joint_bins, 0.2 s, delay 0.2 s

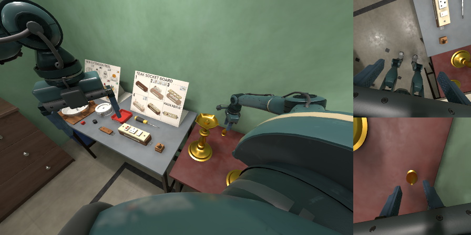R joints 42 73 -69 58 92 -62 -71, 375 -620 92, 0 0 -100, 79 -61 0, 44. L joints 107 17 -86 94 -73 97 -101, 416 14 442, 0 0 -100, 0 -100 0, 110. Torso joints 481. Base. Camera 99 -45 674, 61 -40 -68, -54 -84 0

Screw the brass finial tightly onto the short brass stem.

123 117 128 113 129 135 121 115 128 128 128 128 128 128 128 255 128 128 128 128
